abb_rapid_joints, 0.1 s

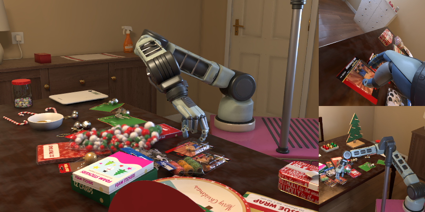R joints -24 65 82 86 -39 56 -46, 447 600 40, 0 0 -100, -81 58 0, 39, tips 12 13 104, 20 65 105, 5 65 105, -9 34 55, -18 33 50. Camera 441 1573 387, 10 -96 -26, -99 -11 1
MoveAbsJ [-24.4,65.0,82.0,86.4,-38.6,55.9,-45.7], vmax, fine, tool0;
g_MoveTo 39.1;
Set_thumb [12.5,13.2,104.5];
Set_index [19.9,64.8,105.1];
Set_middle [5.4,65.2,105.2];
Set_ring [-8.5,33.5,55.3];
Set_little [-18.2,32.9,49.6];

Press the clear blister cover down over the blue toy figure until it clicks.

MoveAbsJ [-24.3,65.3,81.7,86.7,-38.8,55.5,-45.8], vmax, fine, tool0;
g_MoveTo 39.9;
Set_thumb [13.4,13.0,104.5];
Set_index [19.9,65.2,105.1];
Set_middle [5.5,65.5,105.3];
Set_ring [-8.1,33.5,55.1];
Set_little [-17.7,33.1,49.0];
